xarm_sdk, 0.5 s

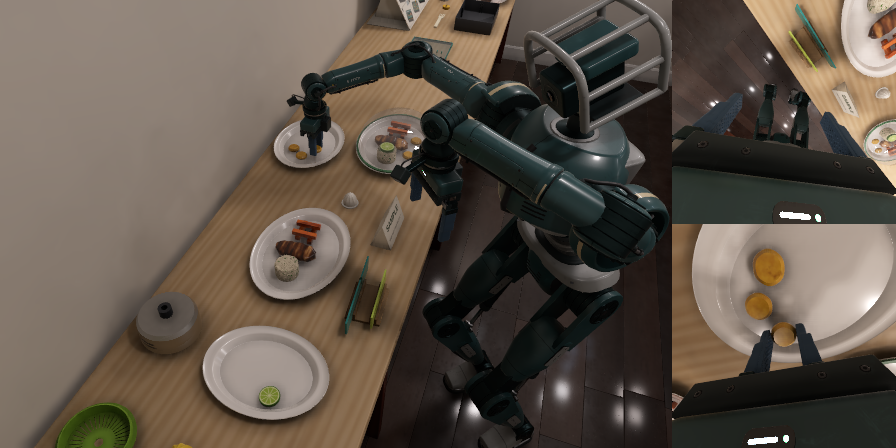R 431 -561 35, -1 -1 -100, -68 -74 2, 33. L 407 87 316, 0 0 -100, 0 -100 0, 110. Base. Camera 839 766 1039, -24 -68 -69, -94 33 0
right.set_servo_cartesian([430.8, -560.9, 35.3, 179.1, 0.1, -42.5])
right.set_gripper_position(255)
left.set_servo_cartesian([407.3, 87.2, 316.5, -180.0, 0.0, 0.0])
left.set_gripper_position(850)
base.move(0.0, 0.0, 0.0)

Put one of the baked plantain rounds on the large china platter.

right.set_servo_cartesian([455.8, -463.4, 77.2, 179.5, 0.1, -42.4])
right.set_gripper_position(243)
left.set_servo_cartesian([407.3, 87.5, 316.5, -180.0, 0.0, 0.0])
base.move(0.0, 0.1, 0.0)
